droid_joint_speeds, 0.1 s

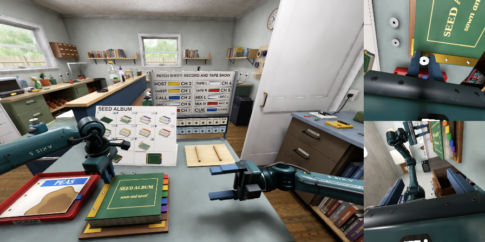R joints 82 70 -105 115 2 45 -23, 370 -109 149, -3 100 -6, -1 -6 -100, 96. L joints 84 53 -82 101 -92 93 134, 468 251 83, 0 -1 -100, -100 7 0, 19. Torso joints 374. Base. Camera 121 -4 475, 90 -4 -43, -4 -100 0

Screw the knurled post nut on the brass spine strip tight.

[0.00, 0.00, 0.00, -0.01, 0.00, 0.00, 0.00, 0.13, -0.02, -0.01, 0.02, -0.01, 0.00, 0.03, -2.15, 0.87, 0.000, 0.000, 0.000, 0.00]
